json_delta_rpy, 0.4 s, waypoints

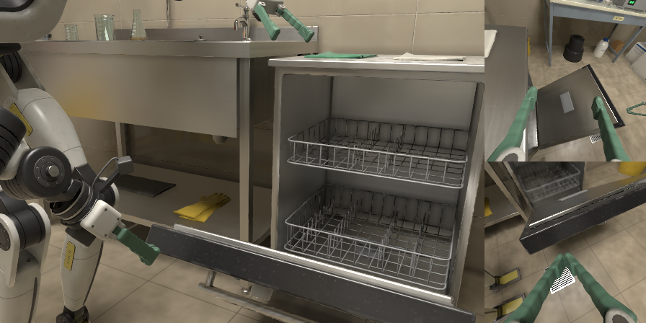R 480 -94 534, 23 62 -75, 95 -31 4, 0. L 512 465 919, 74 -30 -61, -35 -94 4, 117. Camera 945 -584 905, -47 84 -29, 87 49 0

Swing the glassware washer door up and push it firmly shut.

{"right": {"position": {"x": -9.8, "y": 17.6, "z": -70.0}, "rotation": {"roll": -0.5, "pitch": 0.3, "yaw": -0.6}}, "left": {"position": {"x": 29.1, "y": -52.3, "z": -20.0}, "rotation": {"roll": 5.1, "pitch": 1.9, "yaw": -0.5}, "grip": 0.45}}
